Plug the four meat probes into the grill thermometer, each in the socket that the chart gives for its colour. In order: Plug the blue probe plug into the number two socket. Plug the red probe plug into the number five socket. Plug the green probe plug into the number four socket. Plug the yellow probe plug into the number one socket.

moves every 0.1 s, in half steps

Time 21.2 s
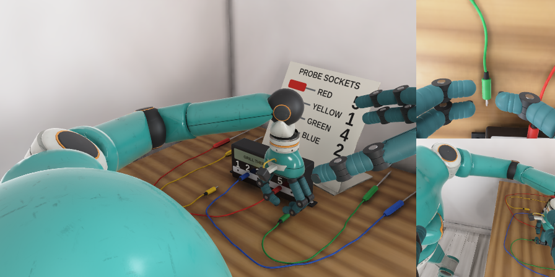C525 R537551353429542556557488582126t500425646i512574647m488574647e591592287 L533629436500600501430499572018t500518630i512483631m488483630e462585454

hold
L500518500
L500534500
L500538500
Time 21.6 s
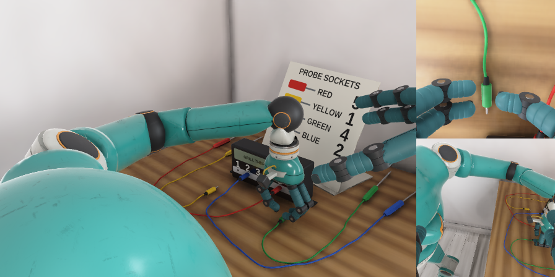C525 R537551353429542556557488582126t500425646i512574647m488574647e590592287 L533634436500600500430500572018t500518630i512483631m488483630e461587453

L500534500
L500530498
L500520500
L500510500
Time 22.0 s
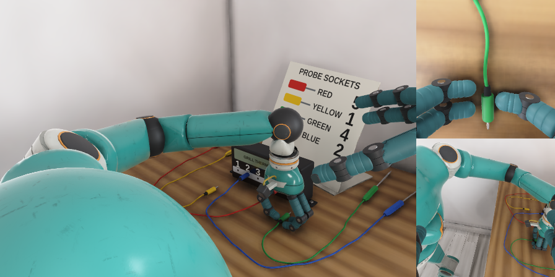C525 R537551353429542556557488582126t500425646i512574647m488574647e590592287 L533639436500600500431500572018t500518629i512483630m488483630e461590453

hold
hold
Lt500496500i500504500m500504500
hold
Lt500496500i500504500m500504500
